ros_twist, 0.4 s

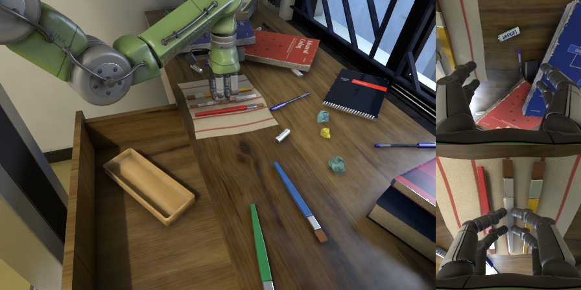R 472 -11 820, 0 0 -100, 3 100 0, 5, tips 18 -9 144, 18 12 146, -18 12 146, -18 -9 145. L 517 184 888, 0 0 -100, 4 100 0, 110, tips 18 63 147, 18 -63 147, -18 -63 147, -18 63 147. Base. Camera 265 -617 1256, 22 69 -69, 95 -30 0

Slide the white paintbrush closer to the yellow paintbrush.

right_twist: {linear: {x: 0.008, y: 0.000, z: -0.005}, angular: {x: 0.00, y: 0.00, z: 0.00}}
right_gripper: {position: 0.000}
right_thumb: {thumb_x: 0.000, thumb_y: 0.000, thumb_z: 0.000}
right_index: {index_x: 0.000, index_y: 0.000, index_z: 0.000}
right_middle: {middle_x: 0.000, middle_y: 0.000, middle_z: 0.000}
right_ring: {ring_x: 0.000, ring_y: 0.000, ring_z: 0.000}
left_twist: {linear: {x: -0.001, y: 0.000, z: 0.001}, angular: {x: 0.00, y: 0.00, z: 0.00}}
left_gripper: {position: 0.111}
left_thumb: {thumb_x: 0.000, thumb_y: 0.000, thumb_z: 0.000}
left_index: {index_x: 0.000, index_y: 0.000, index_z: 0.000}
left_middle: {middle_x: 0.000, middle_y: 0.000, middle_z: 0.000}
left_ring: {ring_x: 0.000, ring_y: 0.000, ring_z: 0.000}
cmd_vel: {linear: {x: 0.000, y: 0.000}, angular: {z: 0.000}}
